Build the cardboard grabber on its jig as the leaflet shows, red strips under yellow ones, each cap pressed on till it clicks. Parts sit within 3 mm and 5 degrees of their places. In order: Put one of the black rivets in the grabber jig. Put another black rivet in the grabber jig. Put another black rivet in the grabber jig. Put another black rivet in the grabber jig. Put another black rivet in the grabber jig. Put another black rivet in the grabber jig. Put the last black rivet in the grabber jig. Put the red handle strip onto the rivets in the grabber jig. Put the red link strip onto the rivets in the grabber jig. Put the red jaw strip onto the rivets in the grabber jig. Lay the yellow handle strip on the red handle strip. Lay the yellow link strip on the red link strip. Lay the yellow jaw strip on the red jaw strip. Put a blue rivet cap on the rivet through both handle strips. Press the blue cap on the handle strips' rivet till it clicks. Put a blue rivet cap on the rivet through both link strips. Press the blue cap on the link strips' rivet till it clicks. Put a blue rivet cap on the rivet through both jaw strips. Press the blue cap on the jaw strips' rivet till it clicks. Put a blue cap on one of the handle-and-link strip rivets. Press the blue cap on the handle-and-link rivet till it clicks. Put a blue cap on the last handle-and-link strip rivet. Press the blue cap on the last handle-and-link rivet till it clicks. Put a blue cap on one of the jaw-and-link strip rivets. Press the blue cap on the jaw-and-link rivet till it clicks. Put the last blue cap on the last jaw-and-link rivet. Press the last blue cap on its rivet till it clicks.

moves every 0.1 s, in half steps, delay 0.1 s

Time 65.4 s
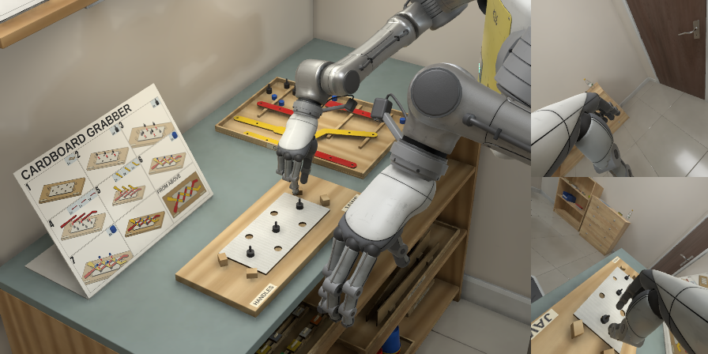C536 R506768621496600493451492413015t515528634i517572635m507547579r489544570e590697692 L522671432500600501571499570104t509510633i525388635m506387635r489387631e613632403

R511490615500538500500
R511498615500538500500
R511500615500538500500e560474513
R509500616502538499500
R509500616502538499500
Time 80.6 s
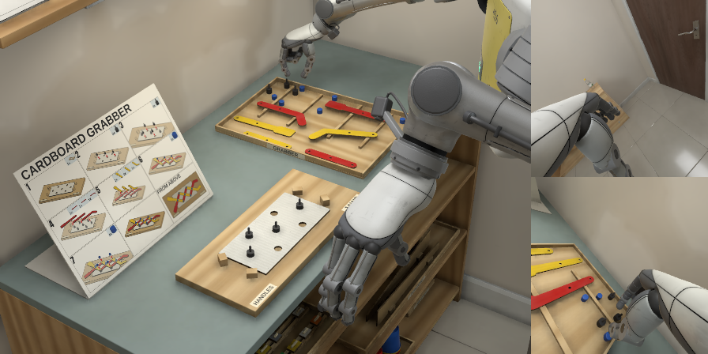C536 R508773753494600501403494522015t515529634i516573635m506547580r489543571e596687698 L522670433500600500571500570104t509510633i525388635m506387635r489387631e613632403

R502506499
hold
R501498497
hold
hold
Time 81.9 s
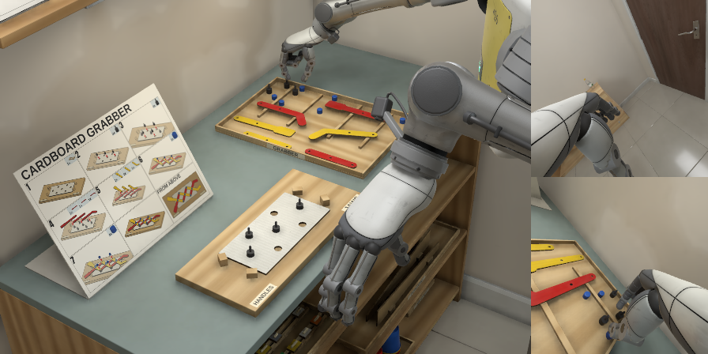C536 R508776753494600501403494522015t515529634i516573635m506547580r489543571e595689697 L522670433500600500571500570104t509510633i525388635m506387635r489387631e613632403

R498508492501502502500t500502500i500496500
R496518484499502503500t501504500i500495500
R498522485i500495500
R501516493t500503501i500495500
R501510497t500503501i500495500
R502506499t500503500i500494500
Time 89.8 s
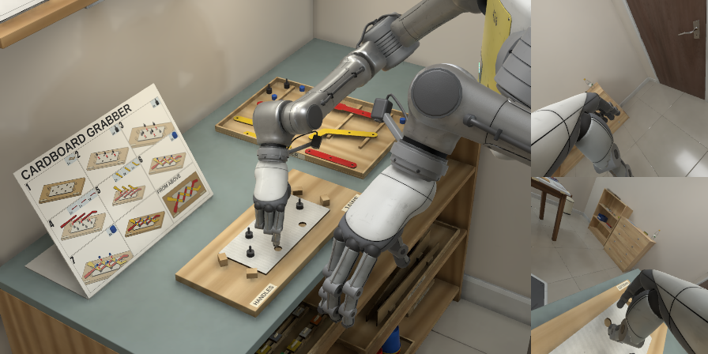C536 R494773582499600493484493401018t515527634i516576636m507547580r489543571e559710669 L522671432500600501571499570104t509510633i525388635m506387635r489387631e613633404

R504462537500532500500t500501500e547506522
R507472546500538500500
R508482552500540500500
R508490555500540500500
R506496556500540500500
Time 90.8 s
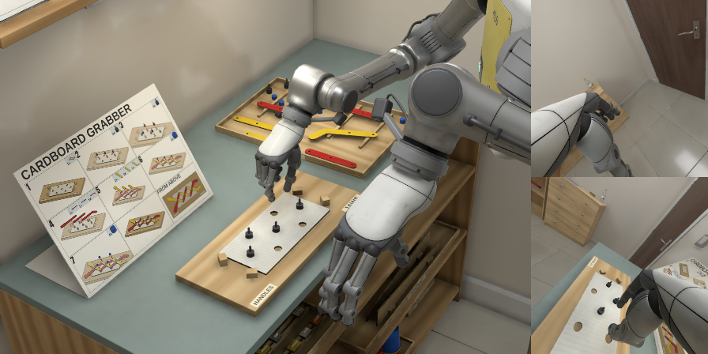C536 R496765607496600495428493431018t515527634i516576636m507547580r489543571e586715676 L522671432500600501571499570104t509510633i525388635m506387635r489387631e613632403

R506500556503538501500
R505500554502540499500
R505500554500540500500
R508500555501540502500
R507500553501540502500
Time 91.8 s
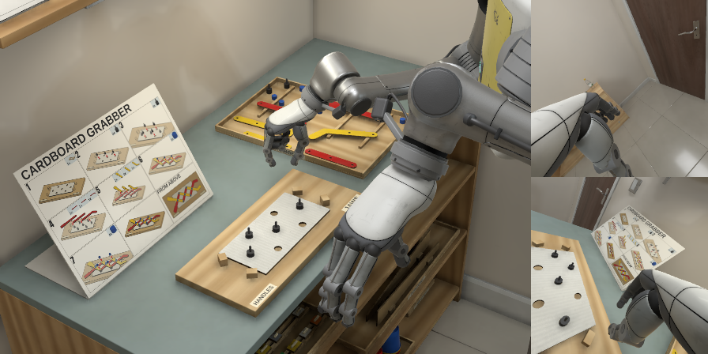C536 R498765636495600499400494495018t515527634i516575636m507547580r489543571e609725665 L522671432500600501571499570104t509510633i525388635m506387635r489387631e613632403

R505500554501540502500
R505500554502540499500
R505500554502540499500
R506500556502540499500
R505500554500540500500
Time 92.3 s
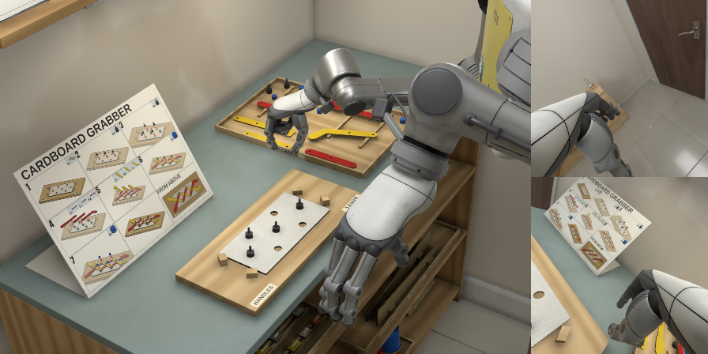C536 R499764649494600501404494527018t515527634i516575636m507547580r489543571e612730657 L522671432500600501571499570104t509510633i525388635m506387635r489387631e613632403

R505500554500540500500
R503500555502540499500
R503500555502538499500
R505500554502538499500
R505498554500540500500
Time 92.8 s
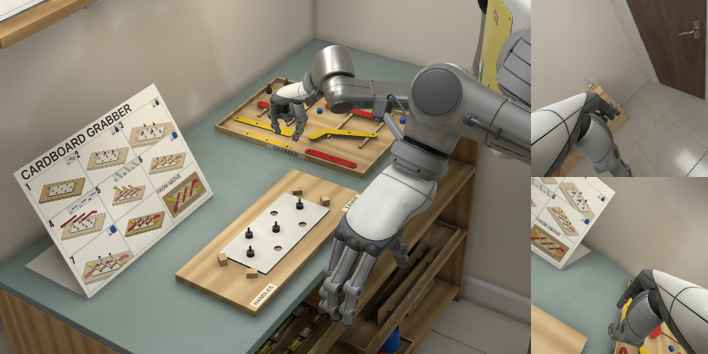C536 R500765664495600503421495561018t515527634i516575636m507547580r489543571e610733650 L522671432500600501571499570104t509510633i525388635m506387635r489387631e613632403

R503498555500540500500
R503500555502540499500
R503500555502540499500
R503500555500540500500
R503498555500538500500
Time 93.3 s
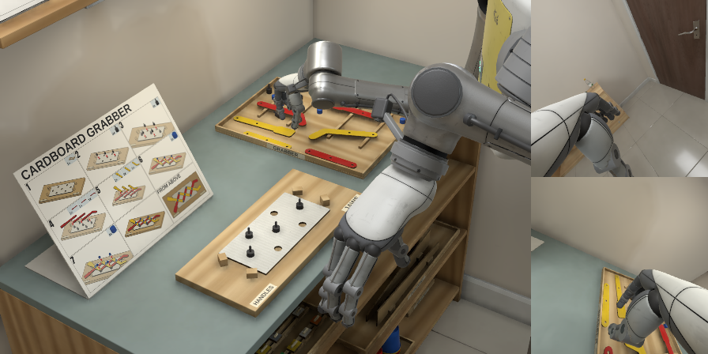C536 R502765679497600504448495585018t515527634i516575636m507547580r489543571e603735645 L522671432500600501571499570104t509510633i525388635m506387635r489387631e613632403

R504498553500538500500
R505498554500540500500e457496501
R505500554500540500500
R504498557502540499500
R503500555501540497500
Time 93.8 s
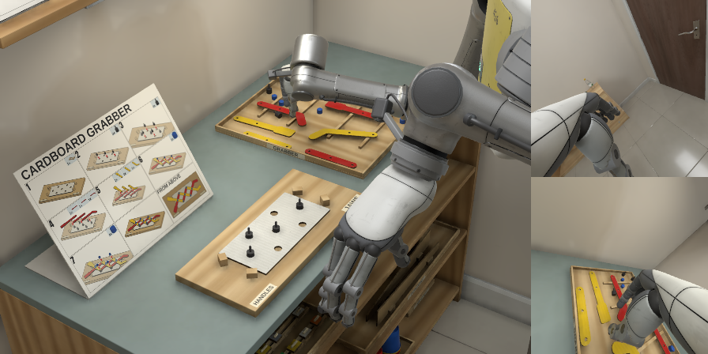C536 R503765693498600504480496598018t515527634i516575636m507547580r489543571e593735644 L522671432500600501571499570104t509510633i525388635m506387635r489387631e613632403

R503498555499538498500
R503498555500538500500
R506498556500540500500
R506502556500540500500
R506504556500540500500
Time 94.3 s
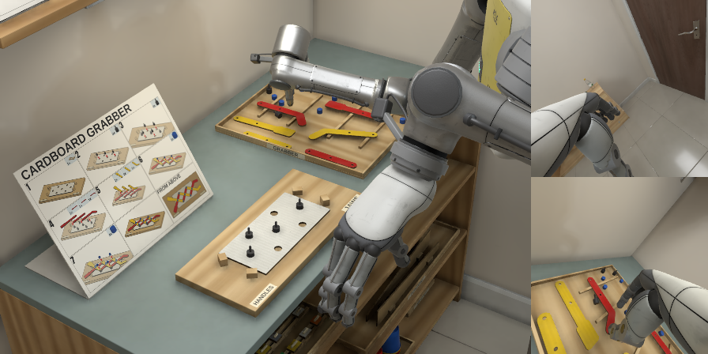C536 R504765707500600503516497599018t515527634i516575636m507547580r489543571e580733645 L522671432500600501571499570104t509510633i525388635m506387635r489387631e613632404

R505510554502538499500e452478520
R505518550502538499500e453476522
R505530543500538500500
R502538533500536500500
R503540521500524500500
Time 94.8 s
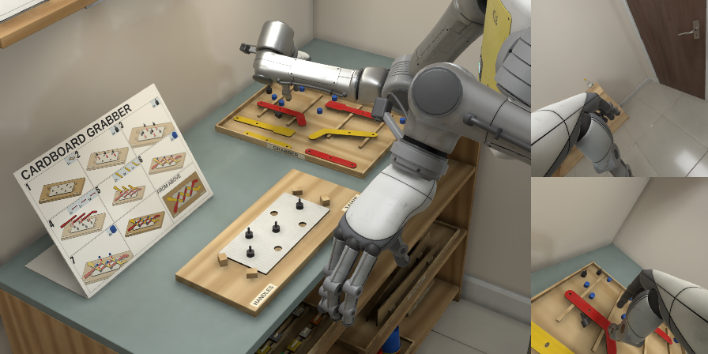C536 R505770720501600503548497588018t515527634i516575636m507547580r489543571e568727649 L522670433500600501571499570104t509510633i525388635m506387635r489387631e613632403

R501534511501510502500
R502520503
R503506501
hold
hold
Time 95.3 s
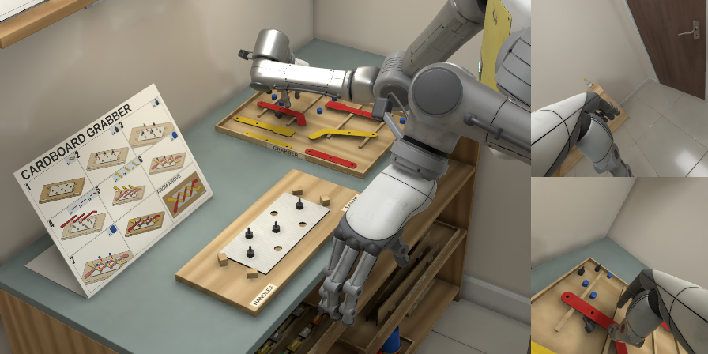C536 R505776722501600503555497584018t515527634i516575636m507547580r489543571e563725650 L522670432500600501571499570104t509510633i525388635m506387635r489387631e613633404

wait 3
R502498499
hold
R500500500
hold
hold
R503498501
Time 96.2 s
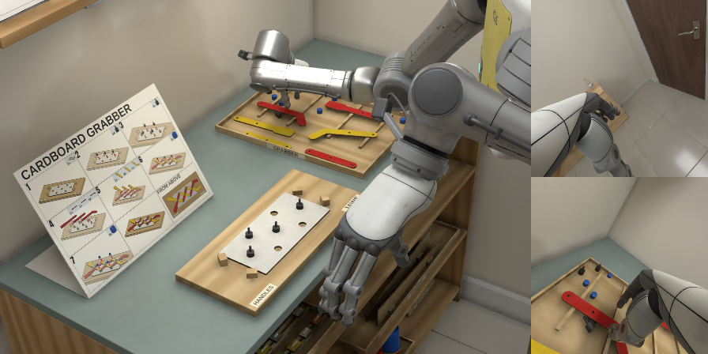C536 R505776721501600503555497584018t515527634i516575636m507547580r489543571e563725650 L522671432500600501571499570104t509510633i525388635m506387635r489387631e613632404

hold
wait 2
R498512501501500497500
R495524503
R495526503
R501524502
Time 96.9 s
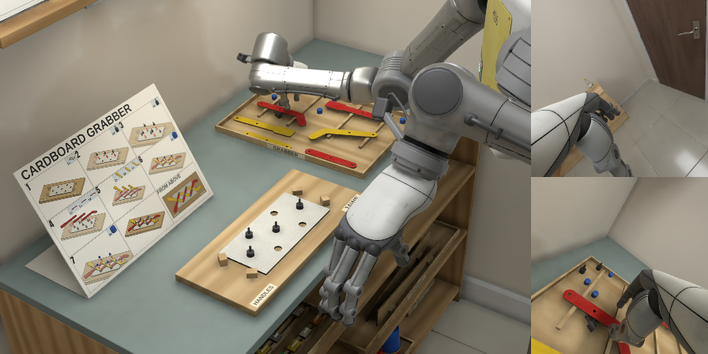C536 R504779722502600504555496584018t515527634i516575636m507547580r489543571e562724650 L522670432500600501571499570104t509510633i525388635m506387635r489387631e613632404

R503522501
R503522501
R501516502
R501512502500498500500
hold
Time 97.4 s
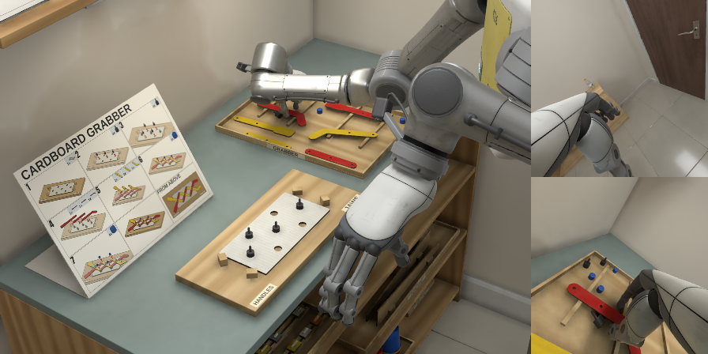C536 R504785722503600504555496584018t515527634i516575636m507547580r489543571e561724649 L522670432500600501571499570104t509510633i525388635m506387635r489387631e613633404

hold
R502498499
hold
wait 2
Rt500502500i500497500
Rt500503500i500496500
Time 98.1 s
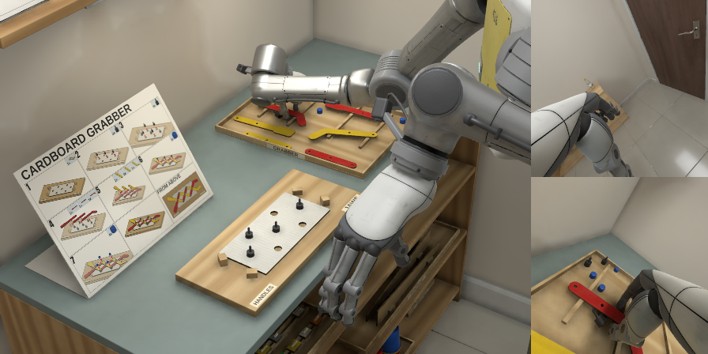C536 R504785722503600504554496584018t515527634i516575636m507547580r489543571e561724649 L522671432500600501571499570104t509510633i525388635m506387635r489387631e613632404

Rt500503500i500495500
Rt500503500i500495500
Rt500503500i500495500
Rt500503500i500495500
Rt501503500i501495500
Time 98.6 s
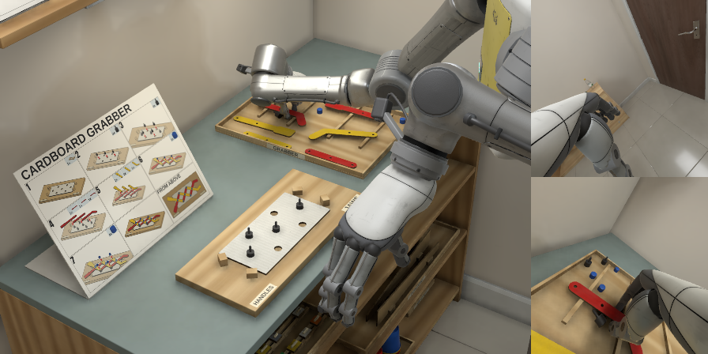C536 R504785722503600504554496584010t515532634i516569636m507547580r489543571e561724649 L522671432500600501571499570104t509510633i525388635m506387635r489387631e613632404

Rt500500499i500498499
Rt501504499i501494498m500500499r500500499
Rt502509498i502490497m500500496r500500497
Rt502511498i502490497
Rt501512497i502490497r500500497
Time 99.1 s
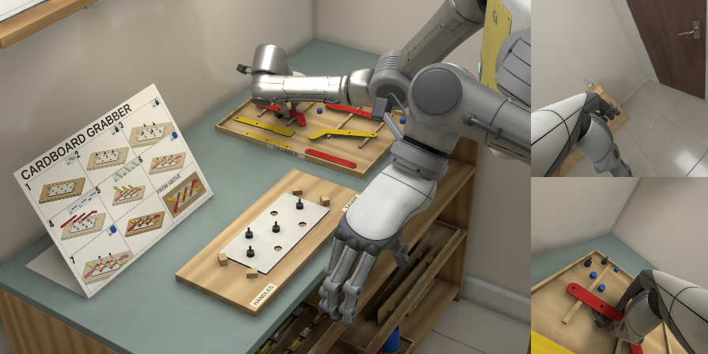C536 R504785722503600504554496584008t516532634i517566635m507547578r489543569e561724649 L522671432500600501571499570104t509510633i525388635m506387635r489387631e613632404

Rt501511497i501489497m500500497r500500497
Rt501511497m500500497r500500497
Rt501511497m500500497r500500497
R503488501t501511497m500500497r500501497
R503468501
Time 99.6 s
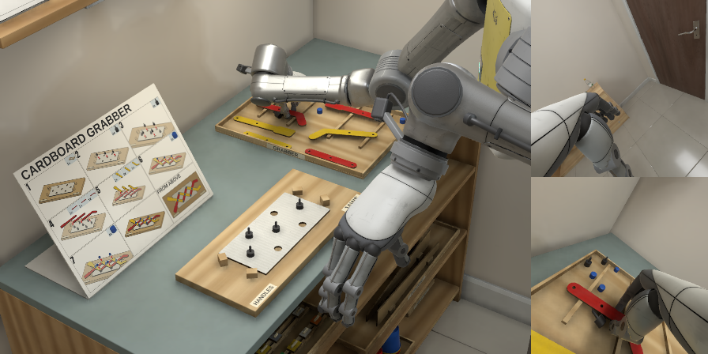C536 R504785722503600504554496584008t516533634i517566636m507547574r489543565e561724649 L522671432500600501571499570104t509510633i525388635m506387635r489387631e613632404

R505444504500496500500t501511497m500500497r500501497
R510424510500488500500
R524420528500482500500t501511497m500500497r500501498
R543430549500480500500
R559454570499480498500e559496549
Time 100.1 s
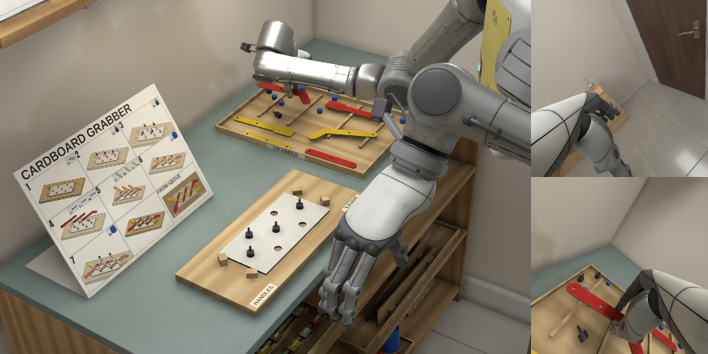C536 R507769726502600504546495589008t516533634i517566636m507548570r489545561e566725651 L522671432500600501571499570104t509510633i525388635m506387635r489387631e613632404

R569478583497478499500t501511497m500501498r500501499
R570494589498478501500
R572498588500478500500
R571500587503478501500
R571502587501478502500
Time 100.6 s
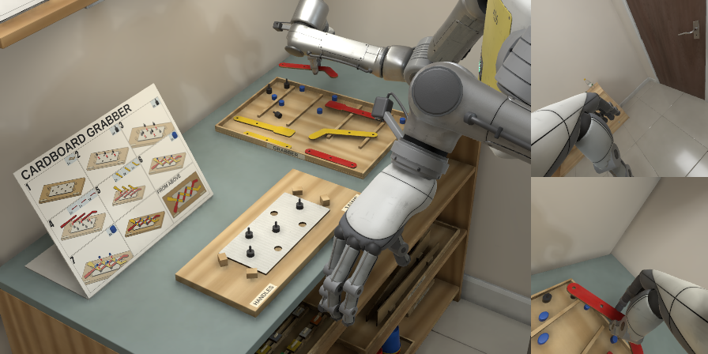C536 R524765747502600503528496596008t516533634i517566636m507549567r489546560e582724664 L522670433500600501571499570104t509510633i525388635m506387635r489387631e613632404

R567516580501480502500
R558538568500480500500
R541558548500482500500
R525566529501484502500
R510562510501490502500
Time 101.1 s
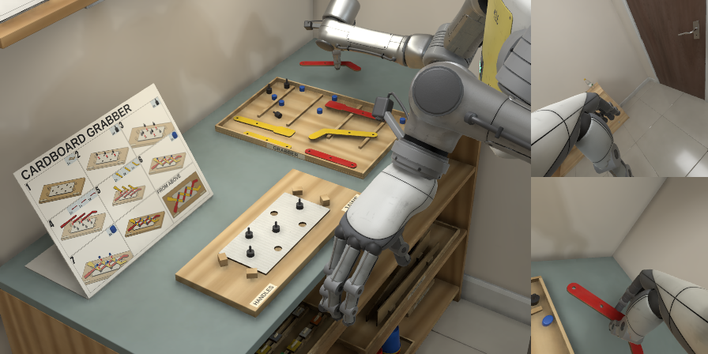C536 R538774764501600503511497599008t516533634i517566636m507549567r489546560e594720672 L522670433500600501571500570104t509510633i525388635m506387635r489387631e613632403

R505550502503496501500
R501536497
R501528497
R501522497
R502516499
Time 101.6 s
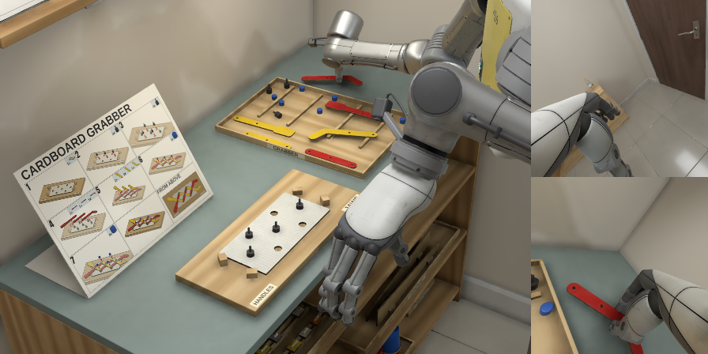C536 R538785765501600504508496600008t516533634i517566636m507549567r489546560e593720671 L522670433500600501571499570104t509510633i525388635m506387635r489387631e613632403

R502510499
hold
hold
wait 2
Rt501508498i501492498
R502496499t500503499i500497499
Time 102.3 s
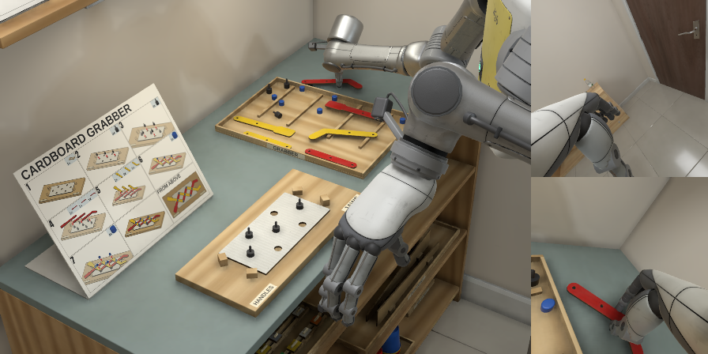C536 R538787765501600504508496600008t516533634i517566636m507549567r489546560e592721671 L522670433500600500571499570104t509510633i525388635m506387635r489387631e613632403

Rt500499500i500501500
hold
Rt500499500i500501500
R502496499t500499500
R502490499t500497500i500503500
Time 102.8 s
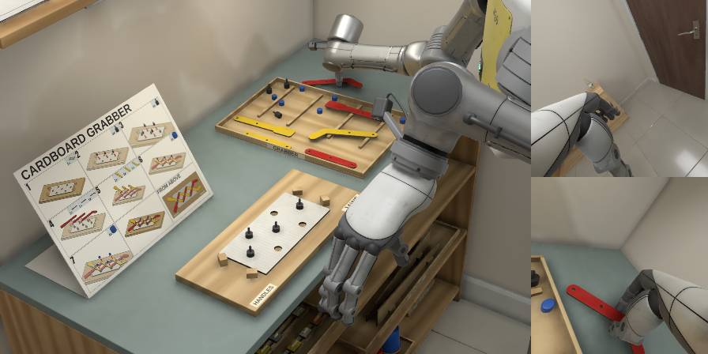C536 R538787765501600504508496600011t515531634i517568636m507549567r489546560e592721671 L522670433500600500571499570104t509510633i525388635m506387635r489387631e613632403

R502482499t500497500e511496508
R502468499i500504500m500500502r500499502
R503456498m500499506r500499505
R508458498t500501500m499498509r500499506
R515466498m499497506r500499506
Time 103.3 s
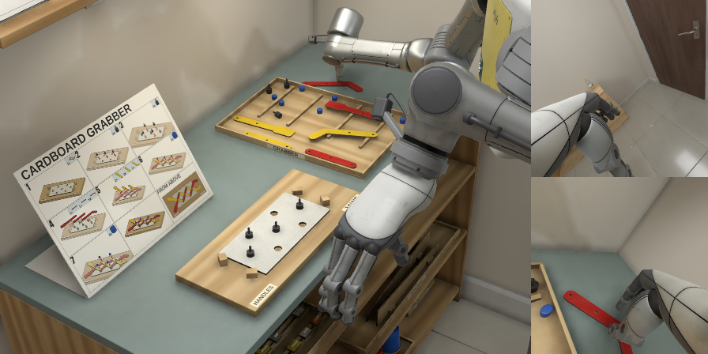C536 R538781765501600505508495600016t515528634i517572636m507548569r489545562e595720672 L522670433500600500571500570104t509510633i525388635m506387635r489387631e613632403

R513480499m500498504r500499506
Rm500500502r500499505
Rm500500503r500499503
hold
Rm500501502
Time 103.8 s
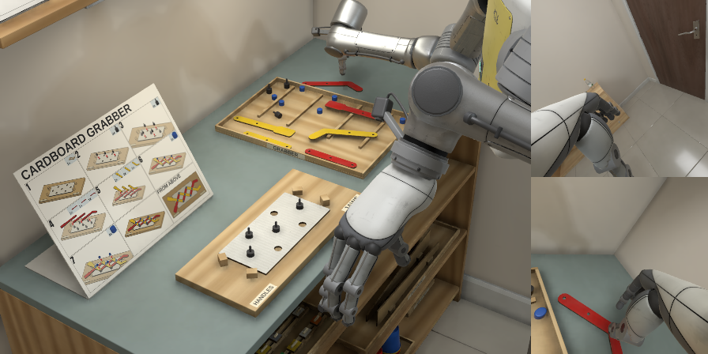C536 R540776765501600504508496600014t515529634i517573636m507546577r489544571e598720672 L522670433500600500571500570104t509510633i525388635m506387635r489387631e613632403

hold
Rm500501501
Rm500501502
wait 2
R498480497500498500500i500497499
R496462493500494500500t500505499i500493498m500500498r500500499
R491456489499482498500t500500501i500499500m499500500r500500501
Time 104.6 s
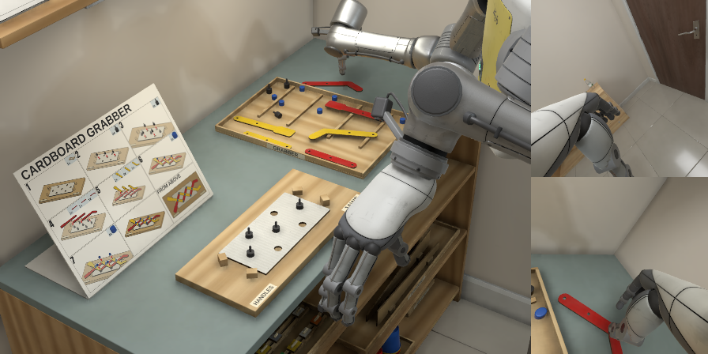C536 R540775765501600504507496600014t515529634i517572636m507547580r489543571e598720672 L522670433500600500571499570104t509510633i525388635m506387635r489387631e613632403

R488464486500470496500t500501500i500499500r500500501
R483472482501464493500t500499501i500503501m500500501r500500501
R481480478501462493500
R475484475500462496500
R474488473500462496500
